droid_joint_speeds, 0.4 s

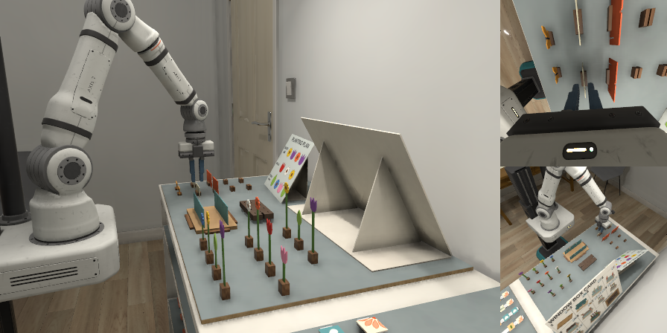R joints -30 19 120 0 41 -55, 439 216 68, 0 -1 -100, 100 -8 0, 16. Torso joints 451. Camera 161 -956 359, 36 91 -21, 93 -37 -1

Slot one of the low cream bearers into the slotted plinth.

[-0.01, 0.03, 0.00, 0.00, -0.02, 0.01, 0.86, 0.000]
